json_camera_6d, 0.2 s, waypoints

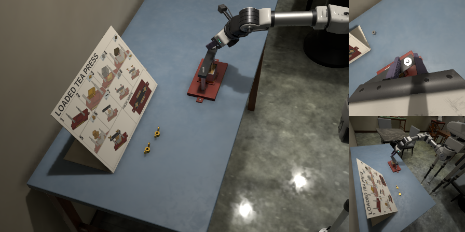R 146 -277 1476, -45 18 88, 64 -62 45, 36. Base. Camera 1127, -6 -62 -78
{"arm": {"position": [0.146, -0.277, 1.476], "rotation": [-0.622, -0.766, -0.159, 0.644, -0.617, 0.453], "gripper": 0.036}, "base": [0.000, 0.000, 0.000]}

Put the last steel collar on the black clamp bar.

{"arm": {"position": [0.131, -0.289, 1.457], "rotation": [-0.648, -0.741, -0.177, 0.603, -0.641, 0.475], "gripper": 0.036}, "base": [0.000, 0.000, 0.000]}
